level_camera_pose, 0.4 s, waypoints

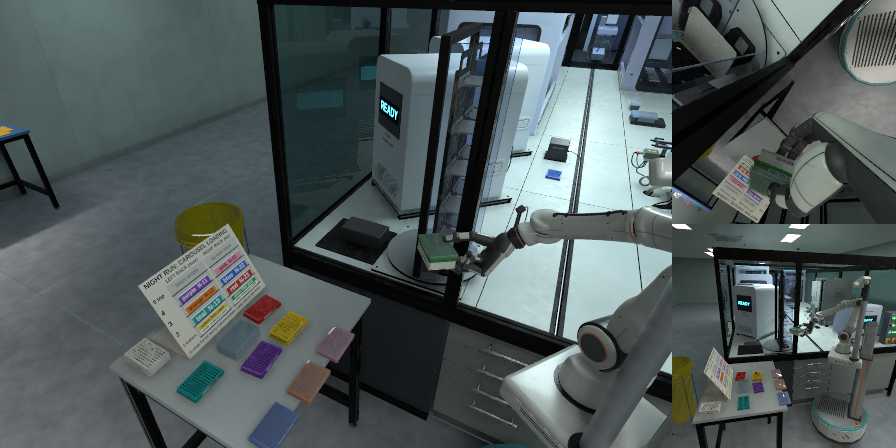R 350 746 1040, -96 2 28, 2 100 -1, 44, tips 22 34 176, 33 100 178, 9 99 178, -14 62 79, -32 60 72. Base. Camera 1094, 0 53 85, 100 1 0
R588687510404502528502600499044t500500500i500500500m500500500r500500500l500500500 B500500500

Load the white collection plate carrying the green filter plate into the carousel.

R625691507401500510500600499029t503525494i498486497m499487496l501500500
